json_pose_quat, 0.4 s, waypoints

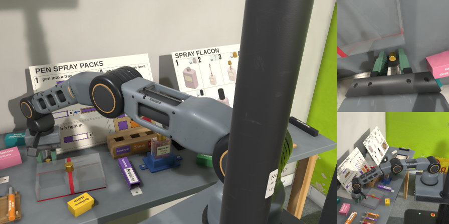R 649 224 18, 1 0 -100, 33 94 1, 29. Base. Camera -219 390 586, 72 -53 -44, -58 -81 1
{"arm": {"position": [0.649, 0.224, 0.018], "rotation": [0.005, 0.168, 0.986, 0.002], "gripper": 0.029}, "base": [0.000, 0.000, 0.000]}

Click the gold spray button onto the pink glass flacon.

{"arm": {"position": [0.649, 0.224, 0.014], "rotation": [0.004, 0.168, 0.986, 0.002], "gripper": 0.000}}
